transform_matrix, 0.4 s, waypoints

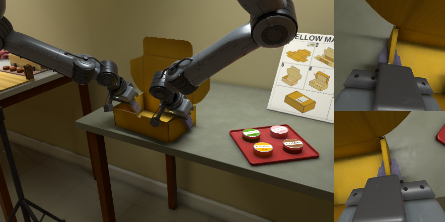R 363 -86 28, 55 -8 -83, -15 -99 0, 13. L 398 147 27, 55 -8 -83, -15 -99 0, 13. Base. Camera -557 -537 532, 79 45 -41, 48 -88 -5
right matrix: 0.819 -0.147 0.554 0.363 -0.121 -0.989 -0.084 -0.086 0.560 0.002 -0.828 0.028; gripper: 0.013
left matrix: 0.823 -0.152 0.547 0.398 -0.128 -0.988 -0.082 0.147 0.553 -0.003 -0.833 0.027; gripper: 0.013
base: 0.000 0.000 0.000

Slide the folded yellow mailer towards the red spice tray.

right matrix: 0.822 -0.101 0.561 0.367 -0.078 -0.995 -0.065 -0.144 0.565 0.010 -0.825 0.024; gripper: 0.035
left matrix: 0.814 -0.114 0.569 0.392 -0.090 -0.993 -0.071 0.091 0.574 0.006 -0.819 0.025; gripper: 0.035
